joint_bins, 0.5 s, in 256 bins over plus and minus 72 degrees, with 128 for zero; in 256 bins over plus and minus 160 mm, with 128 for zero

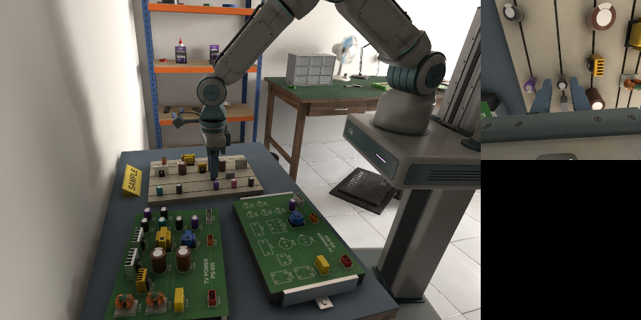R joints -18 52 -13 90 17 39 -14, 620 98 46, 0 1 -100, 20 -98 -1, 26. Torso joints 563. Camera 592 774 423, -6 -89 -45, -100 5 4

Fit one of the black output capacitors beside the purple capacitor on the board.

128 130 129 128 128 127 128 1 128
